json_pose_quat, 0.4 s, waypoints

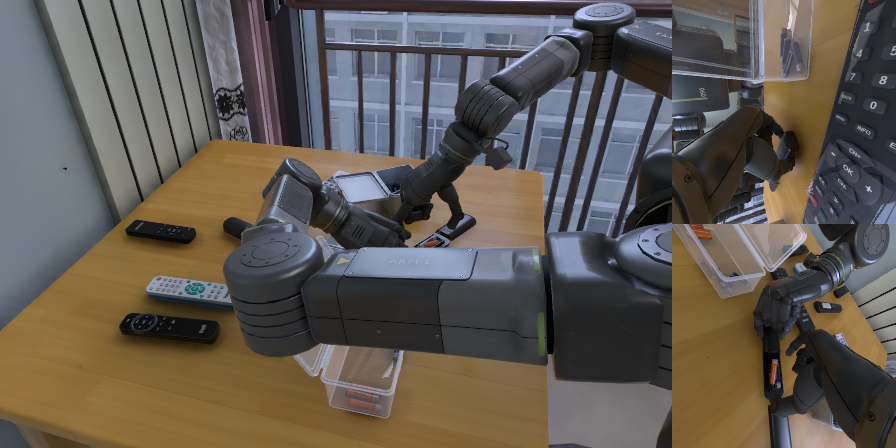R 435 -30 46, -7 -10 -99, 63 76 -13, 41, tips 15 8 118, 15 86 118, 7 43 74, -10 40 66, -21 39 59. L 449 49 12, -8 -65 -76, 99 -11 0, 17, tips 12 -26 123, 15 -70 125, 6 -45 63, -10 -43 56, -22 -41 51. Base. Camera 51 588 573, 57 -58 -58, -74 -67 -5
{"right": {"position": [0.435, -0.030, 0.046], "rotation": [0.016, -0.339, -0.939, 0.061], "gripper": 0.041, "thumb": [0.015, 0.008, 0.118], "index": [0.015, 0.086, 0.118], "middle": [0.007, 0.043, 0.074], "ring": [-0.010, 0.040, 0.066], "little": [-0.021, 0.039, 0.059]}, "left": {"position": [0.449, 0.049, 0.012], "rotation": [0.229, 0.699, 0.626, -0.260], "gripper": 0.017, "thumb": [0.012, -0.026, 0.123], "index": [0.015, -0.070, 0.125], "middle": [0.006, -0.045, 0.063], "ring": [-0.010, -0.043, 0.056], "little": [-0.022, -0.041, 0.051]}, "base": [0.000, 0.000, 0.000]}

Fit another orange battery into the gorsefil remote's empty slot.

{"right": {"position": [0.435, -0.033, 0.049], "rotation": [0.013, -0.124, -0.987, 0.100], "thumb": [0.014, 0.008, 0.118]}, "left": {"position": [0.448, 0.050, 0.006], "rotation": [0.229, 0.700, 0.626, -0.255], "gripper": 0.002, "thumb": [0.020, -0.064, 0.106], "index": [0.022, -0.031, 0.107], "ring": [-0.010, -0.042, 0.056], "little": [-0.022, -0.042, 0.051]}}
